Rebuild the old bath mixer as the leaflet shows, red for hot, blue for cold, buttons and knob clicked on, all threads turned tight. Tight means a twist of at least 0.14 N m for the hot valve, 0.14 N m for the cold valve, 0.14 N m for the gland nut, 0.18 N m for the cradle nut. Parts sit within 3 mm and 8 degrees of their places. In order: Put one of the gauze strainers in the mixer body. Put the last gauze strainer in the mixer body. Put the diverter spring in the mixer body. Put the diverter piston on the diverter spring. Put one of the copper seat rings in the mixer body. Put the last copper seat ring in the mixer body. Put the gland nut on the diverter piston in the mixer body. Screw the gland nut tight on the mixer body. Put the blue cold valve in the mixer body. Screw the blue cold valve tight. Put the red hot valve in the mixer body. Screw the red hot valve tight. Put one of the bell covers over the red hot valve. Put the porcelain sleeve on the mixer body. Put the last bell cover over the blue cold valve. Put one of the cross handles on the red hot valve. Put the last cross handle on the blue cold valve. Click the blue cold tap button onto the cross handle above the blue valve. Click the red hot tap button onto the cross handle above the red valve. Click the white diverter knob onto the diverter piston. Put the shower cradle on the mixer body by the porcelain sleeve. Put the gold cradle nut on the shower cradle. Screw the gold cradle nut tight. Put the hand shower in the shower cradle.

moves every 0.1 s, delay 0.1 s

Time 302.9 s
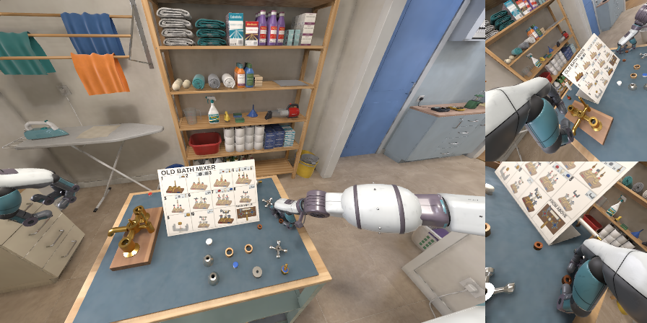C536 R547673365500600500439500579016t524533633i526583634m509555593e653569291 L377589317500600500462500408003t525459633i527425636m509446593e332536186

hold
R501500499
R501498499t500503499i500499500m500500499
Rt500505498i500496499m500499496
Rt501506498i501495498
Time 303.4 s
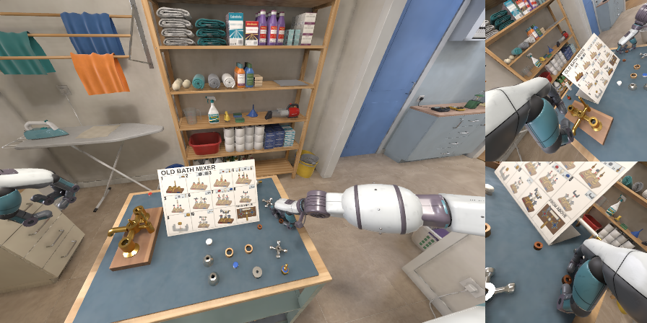C536 R547673364500600500439500579016t524533633i526583635m509555593e653569291 L377589317500600500462500408003t525459633i527425636m509446593e332536186

Ri501496499m500500496
Rt500498501i500501501m500500503
Rt500500502i500499502
Rt499501502i500497502
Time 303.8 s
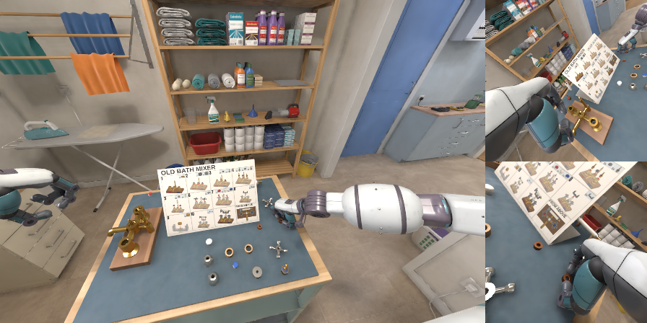C536 R547672364500600500439500579008t525538632i527579634m509554589e653568291 L377589317500600500462500408003t525459633i527425636m509446593e332536186

hold
Rt499504500i500495500
Rt500500499i500499499
Rt501502498i501497498m500500499
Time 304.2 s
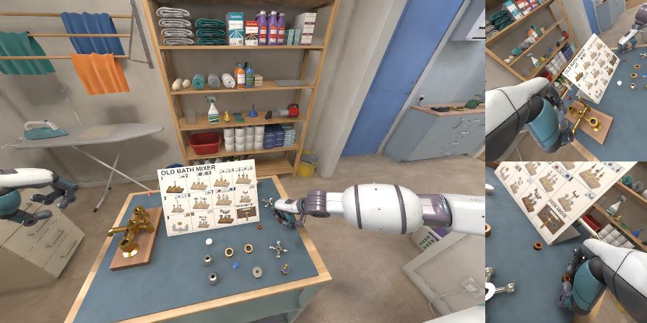C536 R547672364500600500439500579006t524538634i526577636m509554593e653568291 L377589317500600500462500408003t525459633i527425636m509446593e332536186

Rt501504497i501496497m500499496
Rt501505498
Rt500506498i500495498m500500496
Rm500500496
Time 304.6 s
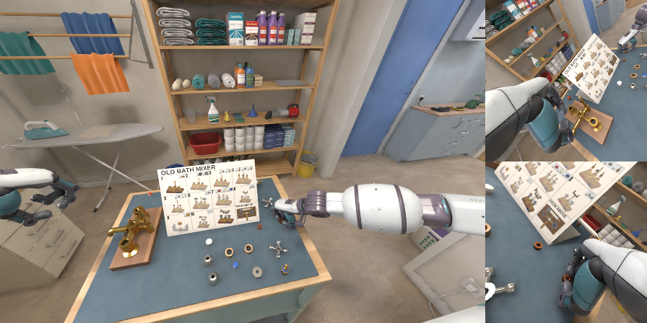C536 R547673364500600500439500579005t524539632i527576634m509553589e653568291 L377589317500600500462500408003t525459633i527425636m509446593e332536186

Rm500500496
Rm500500496
Rm500500496
R500497500 L497500504
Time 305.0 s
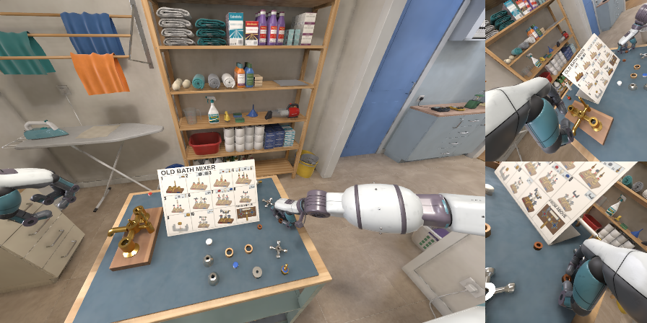C536 R547672364500600500439500579005t524540633i527576635m509553585e653568291 L377589317500600500462500408003t525459633i527425636m509446593e332536186

R500493500m500500497 L493501512
R498486500e501491500 L487501524
R495479500m500501498 L481501534
R485472498 L476500541
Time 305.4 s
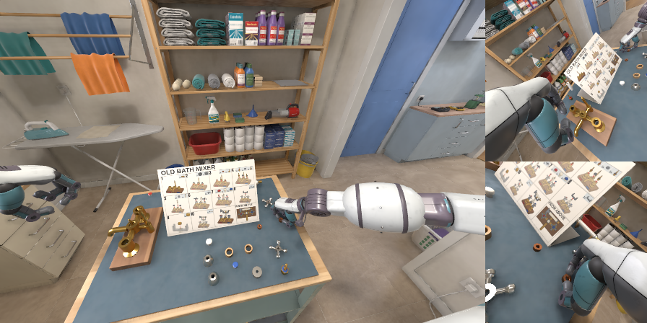C536 R547670364500600500439500580005t524540633i527576635m509554581e653567291 L374589322501600500462500408003t525459633i527425636m509446593e330539191

R473472492 L474502545
R461472488500499500500m500502498 L473501547
R454475486 L473500548e499522544
R451478485e480506527 L473501548
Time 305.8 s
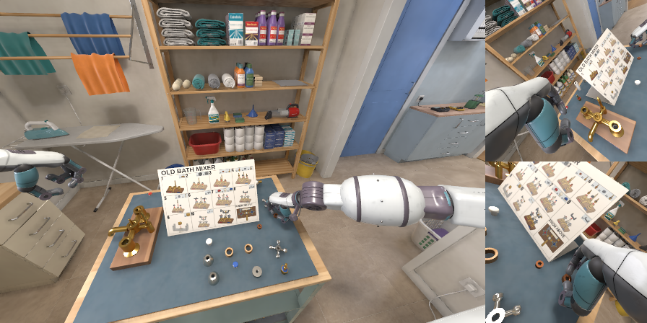C536 R537659362500600500439500579005t524540633i527576635m509555579e652566294 L364589340501600499462500408003t525459633i527425636m509446593e329550208

R450480484e476506530 L473500549
R449479485500499500500e473506531 L474499546
R449483483e469509532 L476500542
R448482484e466509533 L480501536
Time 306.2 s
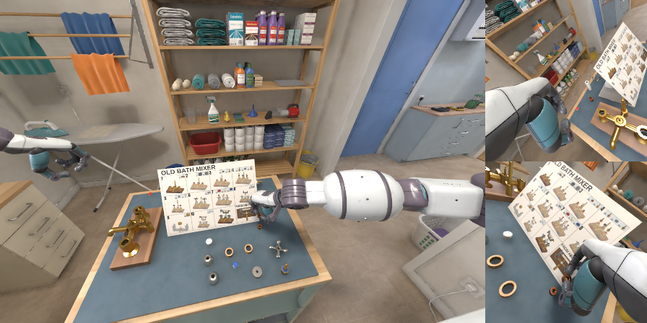C536 R517650355500600500438500579006t524540633i527576635m509556578e642568305 L353589359501600499461500408003t525459633i527425636m509446593e330557226

R448481485e463508533 L484499528
R448482486e459508533 L488500519
R448483487500499500500e456507533 L492500511
R447482489e453506533 L496499506
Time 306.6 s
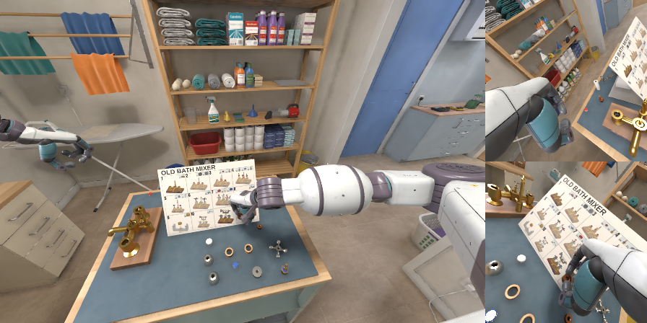C536 R496643350500600500438500579006t524540633i527576635m509556578e627572319 L347590371501600499461500408003t525459633i527425636m509446593e333561239

R447482492e450504532
R447481494e448502530
R447482496e447500527
R446482498500499500500e446498524
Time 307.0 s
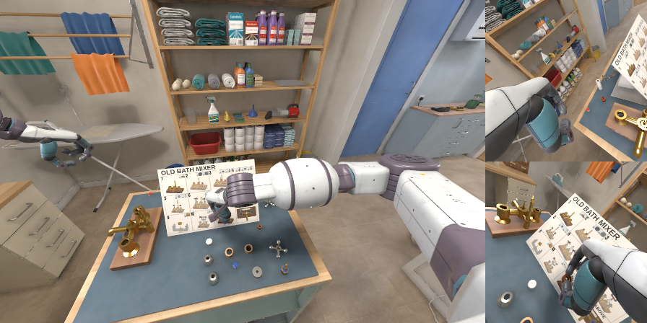C536 R475636346500600500438500578006t524540633i527576635m509556578e607574332 L346589372500600500462500408003t525459633i527425636m509446593e333561240

R446481501e446496521
R446481503e446495519
R447483505e447495516
R447482507e448493513 L500501500
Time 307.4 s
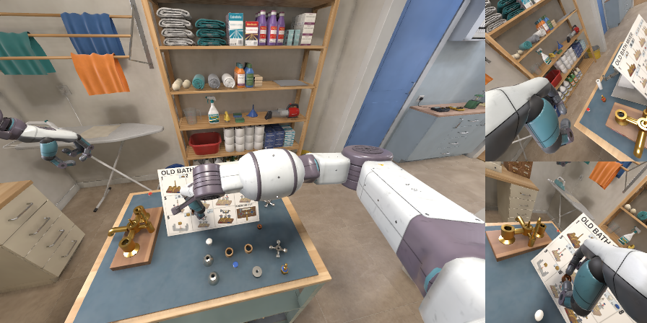C536 R453628347501600500437501578006t524540633i527576635m509556578e585572341 L346589373500600500462500408003t525459633i527425636m509446593e333561241

R448481509501499501500e449491511
R448482511e450491508
R448484513e450492506
R448482515t502505499e450490503
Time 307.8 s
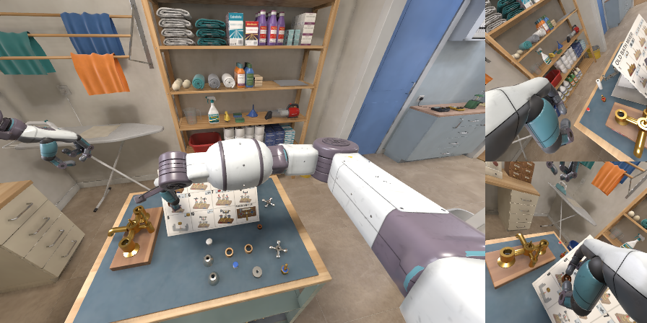C536 R432621350501600500436501577006t524540633i527576635m509556578e564569346 L346590372500600500462500408003t525459633i527425636m509446593e333561240

R448483515e451489501
R448485515e451491499
R448485516e451491497
R448488516501499501500e451492494
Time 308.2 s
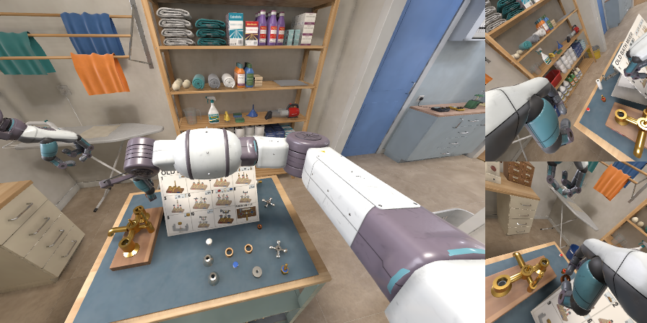C536 R410614356500600500436501577006t525540633i527575635m509556578e543564347 L346590373500600500462500408003t525459633i527425636m509446593e333561240

R448490516e450492491
R453502514e456499490
R464519511e466509490
R478539507e480521491
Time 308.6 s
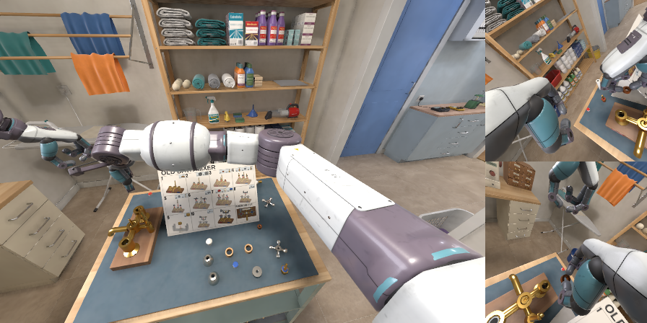C536 R390611363501600499435501576006t525540633i527575635m509556578e523561344 L346589373500600500462500408003t525459633i527425636m509446593e334561241

R491549504501499501500e492527493
R499554502e500529494
R502552500e502528494
R502543500e501523494
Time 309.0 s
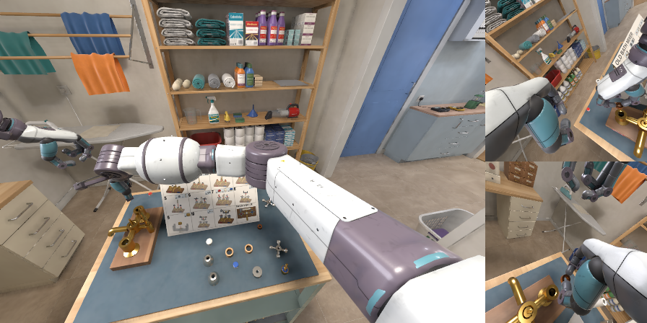C536 R383628364501600500435501576006t525540633i527575635m509556578e517571341 L346590372500600500462500408003t525459633i527425636m509446593e333561240

R501533500e501518495
R500525499e500513497
R500516500
R500507500
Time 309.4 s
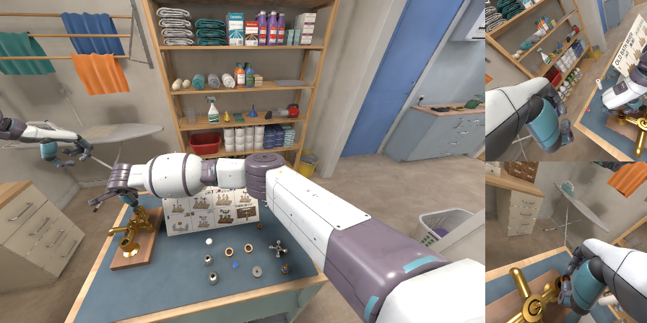C536 R384643365500600500435500576006t525540633i527575635m509556578e517578339 L346590373500600500462500408003t525459633i527425636m509446593e333561240

Ri501495499
hold
Rt500505497
hold
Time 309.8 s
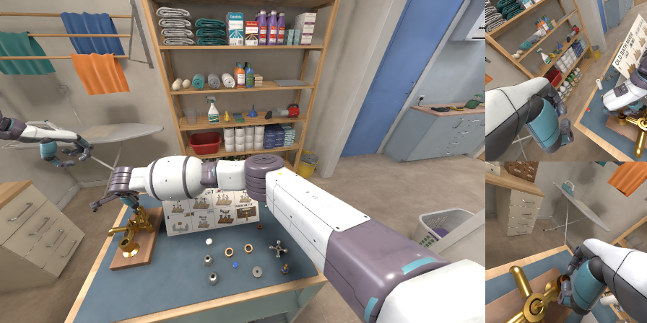C536 R384645365500600500435500576005t525540634i527575635m509556578e517579338 L346589372500600500462500408003t525459633i527425636m509446593e333561240

R500501501
R501503502
R502505503
R503505503
